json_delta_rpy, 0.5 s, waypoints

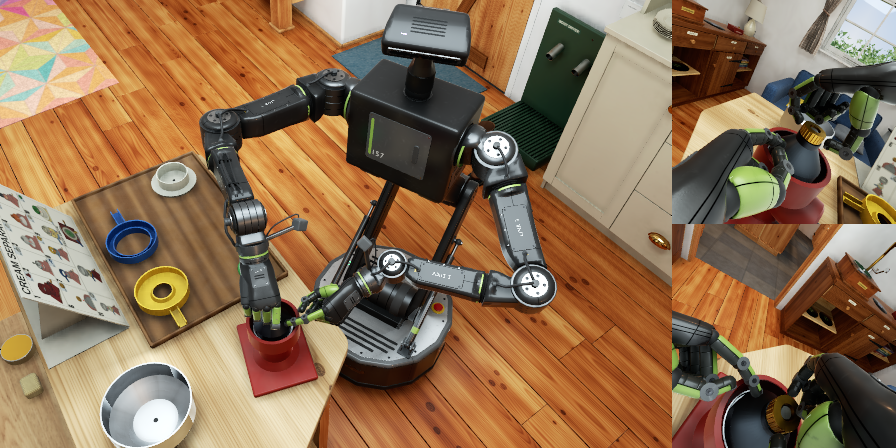R 585 -33 941, 0 -1 -100, 68 73 -1, 25, tips 16 19 107, 16 75 107, 7 44 74, -10 40 66, -21 39 59. L 513 -7 905, 27 -86 -42, -96 -29 -3, 0, tips 32 -78 95, 29 -109 121, 6 -40 64, -10 -37 59, -22 -38 54. Base. Camera 1061 377 1965, -57 -31 -76, -52 85 3

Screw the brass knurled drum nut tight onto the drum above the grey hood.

{"right": {"position": {"x": 0.4, "y": 2.1, "z": -0.4}, "rotation": {"roll": 0.6, "pitch": -0.3, "yaw": 46.4}, "grip": 0.27, "index": {"index_x": -0.4, "index_y": 0.0, "index_z": -0.1}, "middle": {"middle_x": 0.0, "middle_y": 0.0, "middle_z": 0.1}, "ring": {"ring_x": 0.0, "ring_y": 0.1, "ring_z": 0.0}, "little": {"little_x": 0.3, "little_y": -0.6, "little_z": -0.6}}, "left": {"position": {"x": -4.1, "y": -6.4, "z": -6.9}, "rotation": {"roll": 0.0, "pitch": 1.7, "yaw": -1.8}, "thumb": {"thumb_x": 0.8, "thumb_y": -0.2, "thumb_z": -0.5}, "index": {"index_x": -3.3, "index_y": 13.4, "index_z": 3.3}, "middle": {"middle_x": 0.0, "middle_y": 0.0, "middle_z": -0.1}, "ring": {"ring_x": 0.0, "ring_y": 0.0, "ring_z": -0.1}, "little": {"little_x": -0.5, "little_y": 0.8, "little_z": 0.4}}}
